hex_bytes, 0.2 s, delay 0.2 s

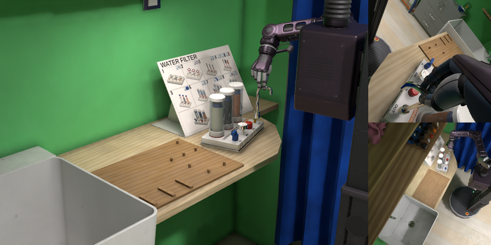R 294 546 1777, -1 100 0, -48 0 -88, 5, tips 12 30 104, 20 47 105, 5 48 105, -9 35 47, -18 35 43. Base. Camera 733, 0 36 93, 100 0 0

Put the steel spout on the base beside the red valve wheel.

7E17F68077E67FC838FFF800800800800800800800800800800800800800800800800800800
